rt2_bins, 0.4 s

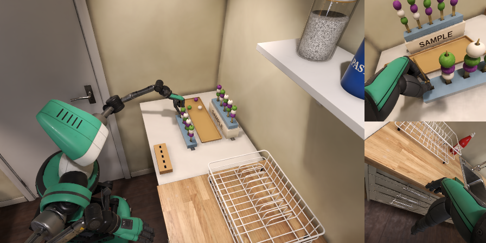R 401 -356 93, 0 0 -100, 100 0 0, 96, tips 15 -12 123, 21 106 124, 4 106 125, -13 107 122, -28 104 102. L 635 410 43, 14 -33 -93, -96 -26 -5, 0, tips 15 -39 124, 16 -53 126, 7 -45 64, -10 -42 57, -22 -42 52. Base. Camera 541 -723 988, 7 74 -67, 100 -9 0

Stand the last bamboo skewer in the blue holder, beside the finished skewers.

0 128 128 128 128 128 128 0 128 128 128 128 128 128 128 128 128 128 128 128 128 128 128 128 128 123 128 128 128 255 128 128 128 128 128 128 128 128 128 128 128 128 128 128 128 128 128 128
